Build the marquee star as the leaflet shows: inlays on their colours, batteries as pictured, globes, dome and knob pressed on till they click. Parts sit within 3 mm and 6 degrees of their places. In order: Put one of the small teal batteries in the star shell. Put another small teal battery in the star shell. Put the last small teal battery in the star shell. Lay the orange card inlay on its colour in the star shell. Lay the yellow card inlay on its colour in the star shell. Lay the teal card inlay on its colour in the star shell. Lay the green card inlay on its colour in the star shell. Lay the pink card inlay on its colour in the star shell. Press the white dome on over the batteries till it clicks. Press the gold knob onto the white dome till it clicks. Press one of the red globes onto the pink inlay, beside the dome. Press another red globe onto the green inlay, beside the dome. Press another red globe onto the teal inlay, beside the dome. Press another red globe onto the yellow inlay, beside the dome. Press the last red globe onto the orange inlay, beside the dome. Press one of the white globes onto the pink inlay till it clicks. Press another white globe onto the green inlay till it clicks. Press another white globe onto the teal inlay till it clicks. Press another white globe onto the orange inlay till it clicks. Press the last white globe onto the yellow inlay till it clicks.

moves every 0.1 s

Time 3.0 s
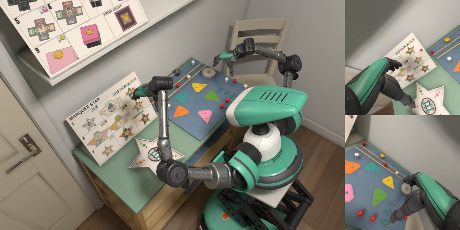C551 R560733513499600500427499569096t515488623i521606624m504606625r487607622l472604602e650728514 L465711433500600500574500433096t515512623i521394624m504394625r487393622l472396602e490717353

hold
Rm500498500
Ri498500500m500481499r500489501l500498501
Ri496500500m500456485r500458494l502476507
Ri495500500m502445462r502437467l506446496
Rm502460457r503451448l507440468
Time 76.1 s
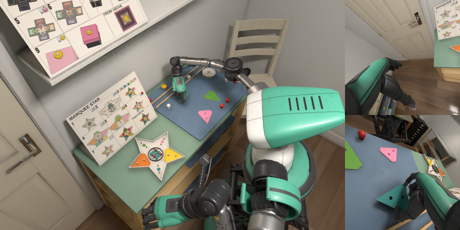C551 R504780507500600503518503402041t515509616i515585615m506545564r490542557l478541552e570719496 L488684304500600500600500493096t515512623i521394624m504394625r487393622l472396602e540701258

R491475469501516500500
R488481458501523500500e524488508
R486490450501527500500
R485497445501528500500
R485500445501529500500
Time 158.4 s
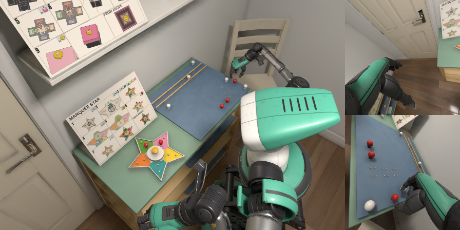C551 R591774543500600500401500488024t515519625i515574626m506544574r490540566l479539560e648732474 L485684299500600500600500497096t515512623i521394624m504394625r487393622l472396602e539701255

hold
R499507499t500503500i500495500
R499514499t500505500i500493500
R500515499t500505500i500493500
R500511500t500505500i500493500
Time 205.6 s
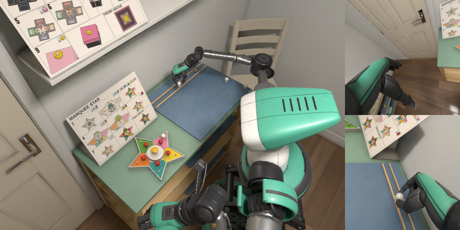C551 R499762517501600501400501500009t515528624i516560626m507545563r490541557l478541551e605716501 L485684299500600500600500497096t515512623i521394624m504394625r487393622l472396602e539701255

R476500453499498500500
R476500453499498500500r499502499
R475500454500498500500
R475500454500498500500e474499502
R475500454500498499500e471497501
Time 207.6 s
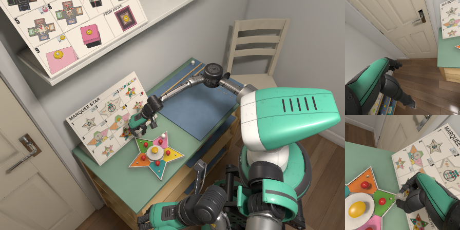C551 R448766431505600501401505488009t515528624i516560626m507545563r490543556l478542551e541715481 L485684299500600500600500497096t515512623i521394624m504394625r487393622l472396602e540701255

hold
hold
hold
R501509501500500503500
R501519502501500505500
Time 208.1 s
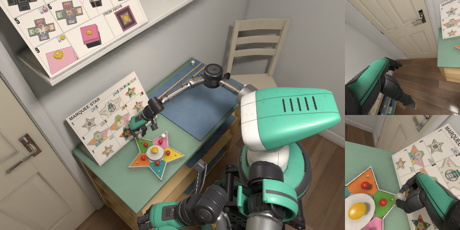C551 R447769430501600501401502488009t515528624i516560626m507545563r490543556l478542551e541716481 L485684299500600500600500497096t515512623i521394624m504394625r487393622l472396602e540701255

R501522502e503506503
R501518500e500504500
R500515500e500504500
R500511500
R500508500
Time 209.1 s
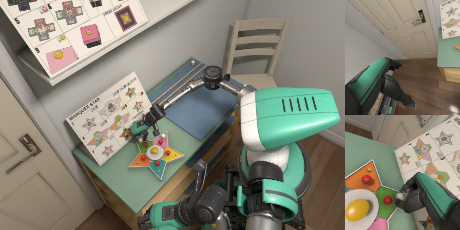C551 R448779431499600502401500488009t516528624i516560626m507545563r490543556l478542551e541720482 L485684299500600500600500497096t515512623i521394624m504394625r487393622l472396602e539701255

Rt504531488i505471486
R500502500t504533486i506468484
Rt504533486
R500504500m500500499r500500499
R500506500
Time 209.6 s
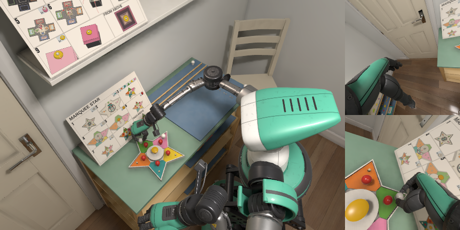C551 R448779431499600502401500488008t517529624i516560625m507545563r490543556l478542551e541720481 L485684299500600500600500497096t515512623i521394624m504394625r487393622l472396602e539701255

R500509500
R500512500
R500513500
R500511501
R500506501t503532487i507467483
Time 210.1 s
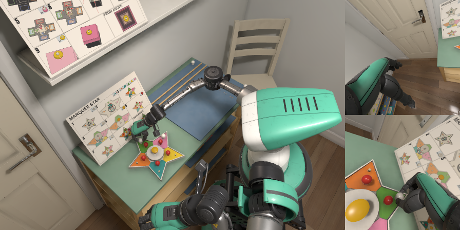C551 R448779431499600502401499488008t516530624i516560625m507545563r490543556l478541551e541720481 L486684299500600500600500497096t515512623i521394624m504394625r487393622l472396602e539701255

R500501501
R500498500
R500496500
hold
R500496500
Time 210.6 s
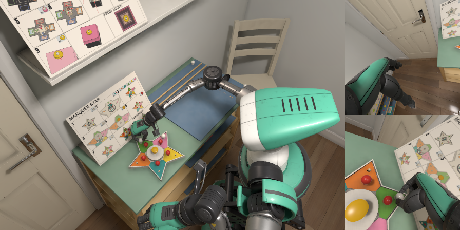C551 R447778431500600502401500488008t516529624i516559625m507545563r490543556l478541551e541720482 L485684299500600500600500497096t515512623i521394624m504394625r487393622l472396602e539701255

hold
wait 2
R500500500t502525491i505475489
R501501500t500509498i501491497
R501501500t500499500i500501500
Rt500499500i500501500
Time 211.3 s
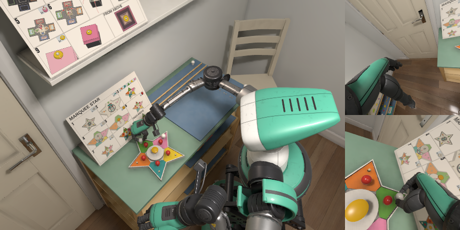C551 R448779431499600502401500488009t516528624i515560626m507545563r490543556l478541551e542720482 L485684299500600500600500497096t515512623i521394624m504394625r487393622l472396602e539701255

R500499500t500498500i500501500
R500498500t500498500i500501500
R501493501t500495499i500506499m500500502r500499501l500499501
R503486503500501500500t500491500i500512500r500500503l501498503
R508479511500503500500t499494500m500499507r500499504l501498505
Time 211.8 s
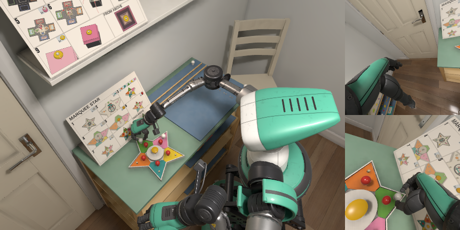C551 R448777431500600502401500488016t516524624i515565625m507545564r490542557l478541552e542719482 L485684299500600500600500497096t515512623i521394624m504394625r487393622l472396602e539701255

R515475521500505500500t499498500m499500506r500497504l500500504e518488515
R523482532500507500500m499500506r500498505l500500503e527490521
R528491541500509500500m500499505r500500504e534495524
R531499546499511499500m500500502r500501503l501500502e538500524
R531499547499511500500m500500502r500500502e541500522
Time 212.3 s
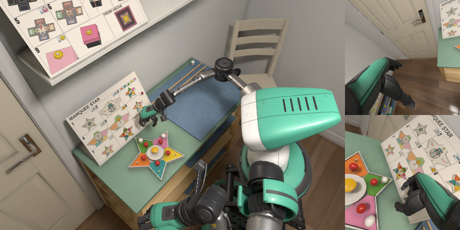C551 R460768449499600502400499503024t515520624i515574626m506544573r490541564l478540557e557716493 L485684299500600500600500497096t515512623i521394624m504394625r487393622l472396602e540701255

R531500548500511500500l500500502e543500519
R530500548500511499500r500499501
R530499548500511499500r500500501
R529500549500511499500
R528500549500511500500
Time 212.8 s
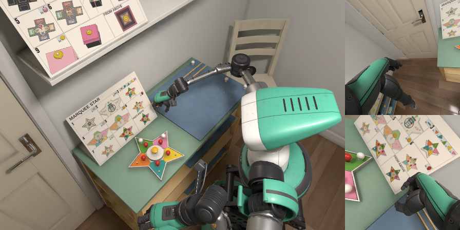C551 R477768475499600501403499523024t515520624i515574626m506544574r490540566l478540559e580716501 L485684299500600500600500497096t515512623i521394624m504394625r487393622l472396602e540701255

R527500549500511500500
R527500549500512499500
R526499549500512499500
R526500550500511500500
R525500551500511500500
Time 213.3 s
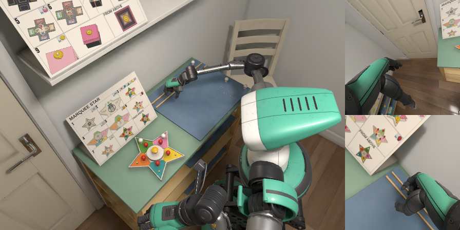C551 R490768498500600501409499541024t515520624i515574626m506544574r490540566l478540559e598717502 L485684299500600500600500497096t515512623i521394624m504394625r487393622l472396602e540701255

R525500551500511500500
R524499551501511500500
R523499551501511500500e515502497
R522499551500511499500e511503499
R522500552500511500500e508502499
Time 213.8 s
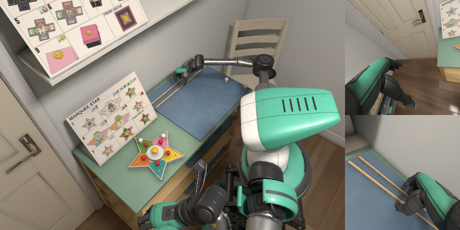C551 R504768528500600501420500561024t515520624i515574626m506544574r490540566l478540559e608717500 L485684299500600500600500497096t515512623i521394624m504394625r487393622l472396602e539702256

R522499553500512500500e506500500
R522500552500512500500e501500501
R521500552500511500500e497500501
R519500553501511500500e493500501
R518500553501511500500
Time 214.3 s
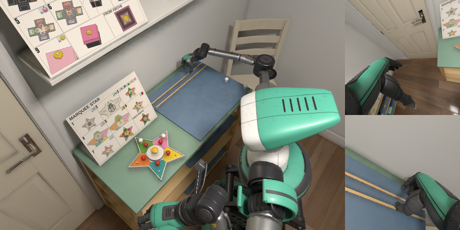C551 R515768554500600500433500575024t515520624i515574626m506544574r490540566l478540559e608717500 L485684299500600500600500497096t515512623i521394624m504394625r487393622l472396602e539701255

R518500554501511500500
R518500554501511500500
R517504551500511500500
R514509545500510500500
R510513533501507500500
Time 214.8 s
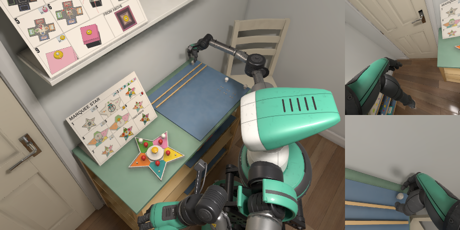C551 R525769582500600499450501586024t515520624i515574626m506544574r490540566l478540559e596718502 L485684299500600500600500497096t515512623i521394624m504394625r487393622l472396602e539701255

R506514521502504500500
R502509510
R500503503501501500500
hold
hold
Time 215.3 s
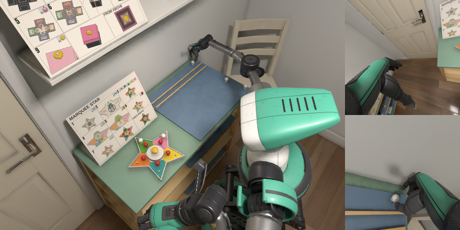C551 R527774589500600500455500589024t515520624i515574626m506544574r490540566l478540559e591719502 L485684299500600500600500497096t515512623i521394624m504394625r487393622l472396602e539701255

hold
hold
R501508499t500504501i500494500
R501515499
R501515499t500504500i500494499
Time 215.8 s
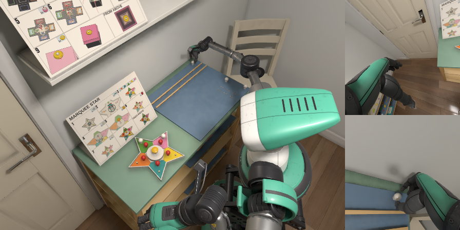C551 R527778589500600500455500589018t515523625i516569626m506544574r490540566l478540559e591719502 L485684299500600500600500497096t515512623i521394624m504394625r487393622l472396602e539701255

R500511499t500505500i500493500
R500507500t500505500
Rt500504500i500495500
Rt499505500i500493500
R500500499t500503499i500496499
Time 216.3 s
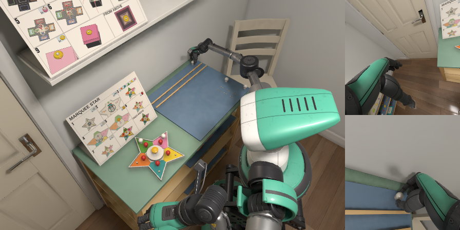C551 R527780589500600500455500589011t515528625i515563626m506544574r490540566l478540559e591720502 L485684299500600500600500497096t515512623i521394624m504394625r487393622l472396602e539701255

Rt500507498i501492497m500500499r500500498l501500499
Rt501512497i502489496m500500497r500500497l501500497
Ri502489496r500500497
Rt502513497m500500497r500500497l501500498
R500499500i501489497m500500497r500500497l501501498
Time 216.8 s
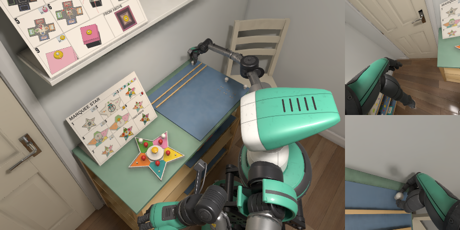C551 R527780589500600500455500589009t515528625i516561625m506544570r490540562l479540556e591720502 L485684299500600500600500497096t515512623i521394624m504394625r487393622l472396602e539701255

R500495499m500500497l501501498
R499489497500499500500m500500497r500500497l500500498
R497478490500498500500m500500497l500500498
R495469480500496500500m500500497r500501497l500500498
R493465469500494499500
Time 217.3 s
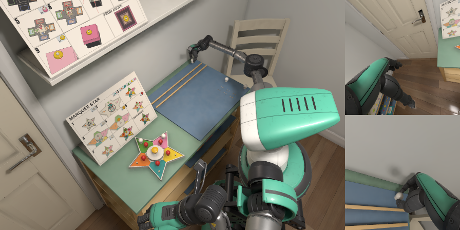C551 R525770583500600501451499587009t515528625i515561626m506544566r490541558l479540553e596718502 L485684299500600500600500497096t515512623i521394624m504394625r487393622l472396602e539701255

R490466461500492500500m500500497r500501498l500501498
R489473457499491500500
R489483454499491500500
R488492453499491500500m500501499r499501499
R488498453499490500500
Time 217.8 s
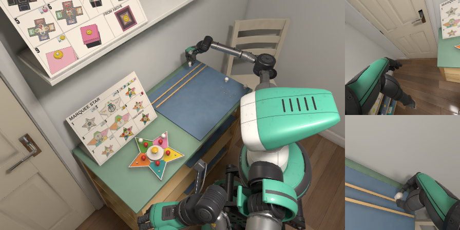C551 R520760562499600501439499579010t515528625i515561626m506545563r490541556l478541551e609716500 L485684299500600500600500497096t515512623i521394624m504394625r487393622l472396602e539701255

R488500453499490500500
R488501453499491500500e510502498
R487501453499491500500e507503498
R487500453499490500500e504502499
R488500453499490499500
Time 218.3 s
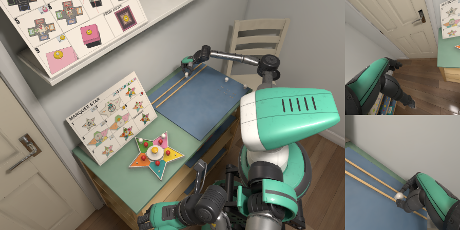C551 R513760537499600501426499568010t515528625i515561626m506545563r490542556l478541551e614717499 L485684299500600500600500497096t515512623i521394624m504394625r487393622l472396602e539701256

R488500453500490499500
R488501454500491500500
R488500454499491500500
R488500454499491500500
R488500454499490500500
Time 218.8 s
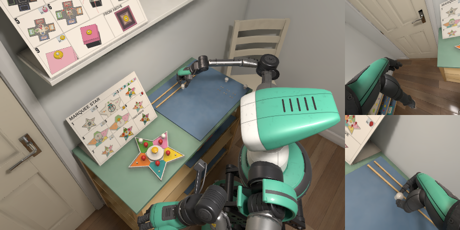C551 R506760510499600501415499553010t515528625i515561626m506545563r490542556l478541551e613716499 L485684299500600500600500497096t515512623i521394624m504394625r487393622l472396602e539701255

R488500454500490500500
R488499454500491500500
R488500454500491500500
R489500454499491500500
R489500454499491500500
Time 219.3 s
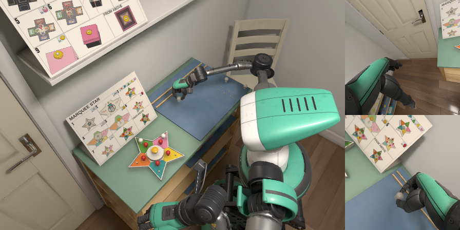C551 R499760486499600501407499537010t515528625i515561626m506545563r490542556l478541551e605716501 L485684299500600500600500497096t515512623i521394624m504394625r487393622l472396602e539701255

R488500454500491500500
R488500454500490500500
R488499454500490500500
R488499454500491500500e469500501
R488500454500491500500e467498499
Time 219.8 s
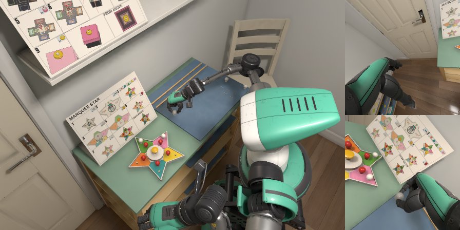C551 R493760463499600501403499522010t515528625i515561626m506545563r490542556l478541551e590717502 L485684299500600500600500497096t515512623i521394624m504394625r487393622l472396602e539701255

R488499455500491500500e465499497
R489500455500491500500e464500495
R488500454499491500500e463500493
R488500454500491500500t503513497r500501500e463499491
R488499454500491501500
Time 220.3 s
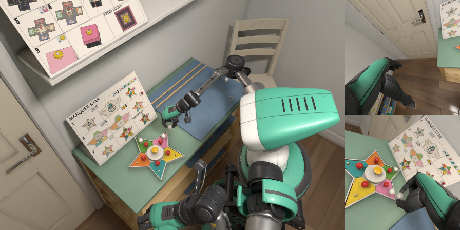C551 R485760436499600502400499504010t515529625i515561626m506545563r490542556l478541551e570717499 L485684299500600500600500497096t515512623i521394624m504394625r487393622l472396602e539701256

R489499454500490501500
R489500454500491500500
R488500454500491500500
R488500455500491500500e465498479
R488500455500491501500e467496477
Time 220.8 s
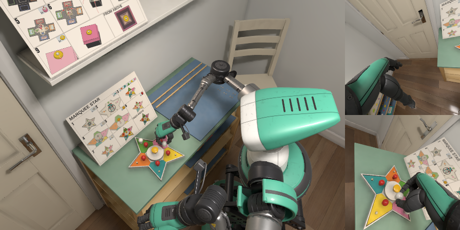C551 R479761414499600502401499489010t516529625i515562626m506545563r490543556l478541551e550717489 L485684299500600500600500497096t515512623i521394624m504394625r487393622l472396602e539701255

R488499454500491501500
R489500455499491500500
R490507460499492500500
R491513466500493501500
R494515476500495501500
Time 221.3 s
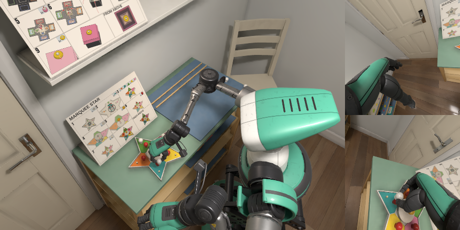C551 R473764390498600502404499472010t516529625i515562626m506545563r490543556l478541551e535718475 L485684299500600500600500497096t515512623i521394624m504394625r487393622l472396602e539701256

R497512486500497501500
R499506494
hold
R500500500499500500500
hold
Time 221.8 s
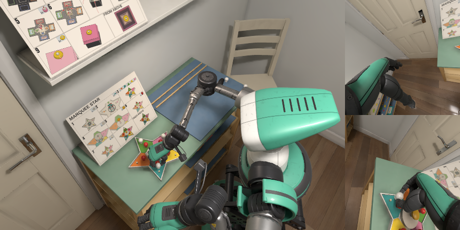C551 R472767388498600502404498471010t516529625i515562626m506545563r490543556l478541551e533720472 L485684299500600500600500497096t515512623i521394624m504394625r487393622l472396602e539701256

hold
R502509501e501500501
R502519502501500501500t501512496
R502522501
R501520500
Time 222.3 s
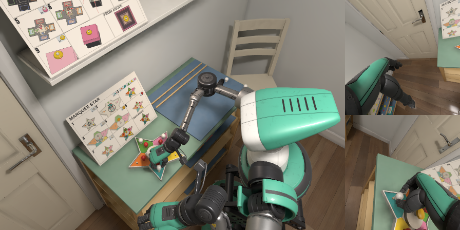C551 R473774388497600503404498471010t516529624i515562626m506545563r490543556l478541551e534722472 L485684299500600500600500497096t515512623i521394624m504394625r487393622l472396602e539701255

R500515500
R500511500
R500508500
R500505500
R500502500
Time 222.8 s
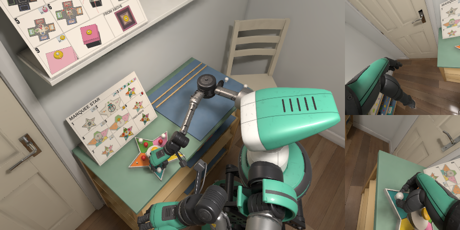C551 R473779388497600503404498471010t515529624i515562626m506545563r490543556l478541551e534725472 L485684299500600500600500497096t515512623i521394624m504394625r487393622l472396602e539701255

hold
hold
R500501500t502520494i504481493m500499501
R500502500t504531488i506471486r500500501l500500501
Rt504533486i506468484r500501500
R501502500t504533486i505468484l500501500
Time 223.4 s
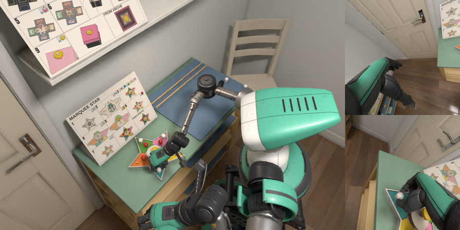C551 R473779388497600502404498471008t515530624i515561625m507544563r490543557l478541552e534725472 L485684299500600500600500497096t515512623i521394624m504394625r487393622l472396602e539701255

R501504501t505533486m500501499l500500499
R501506501r500500499
R500509501
R500512501
R500513501
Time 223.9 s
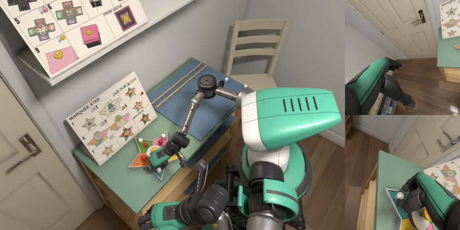C551 R473780388496600502404497471008t514530624i516561625m507545563r490543556l478542551e534726472 L486684299500600500600500497096t515512623i521394624m504394625r487393622l472396602e539701255

R500511501
R500506501
R500501501
R500498501
R500496500e500494501
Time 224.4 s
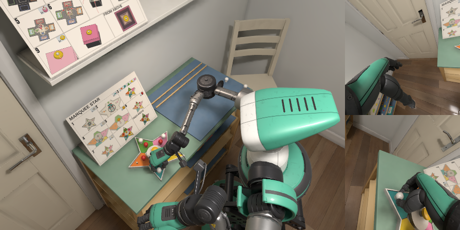C551 R473779388497600503404498471008t515530624i516561625m507545563r490543556l478542551e534726472 L485684299500600500600500497096t515512623i521394624m504394625r487393622l472396602e539701255

hold
hold
R501498500
hold
Rt503525491i504475489
R500500500t501509498i501491498
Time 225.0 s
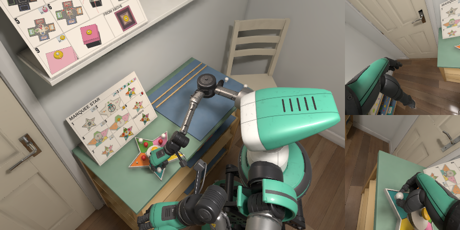C551 R473779388497600503404498471008t515530624i516561625m507545563r490543556l478542551e534724472 L485684299500600500600500497096t515512623i521394624m504394625r487393622l472396602e539701255

R500501500t500499500i500501500
Rt500499500i500501500
Rt500499499i500501499
Rt500499500i500502500
R500498500t501495500i500506500m500500502r500499501l500499501
